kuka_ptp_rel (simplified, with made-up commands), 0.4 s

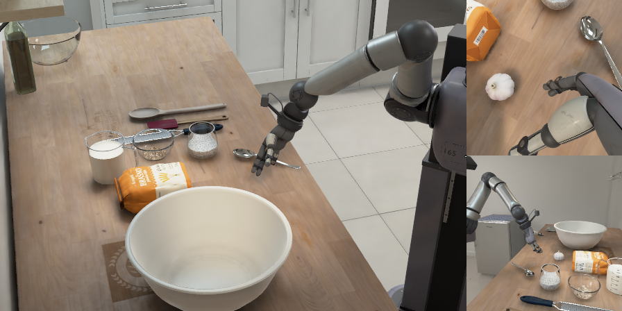R joints 150 -14 -54 128 74 -33 53, 399 -406 991, 81 4 -59, -47 -55 -69, 81, tips 13 -11 103, 20 89 104, 5 90 105, -9 33 55. Torso joints 715. Camera 1770 297 2038, -73 -41 -55, -49 87 -1

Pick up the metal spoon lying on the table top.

PTP_REL {A1 -4.50, A2 2.12, A3 -11.74, A4 -2.98, A5 -18.81, A6 -12.97, A7 16.10}
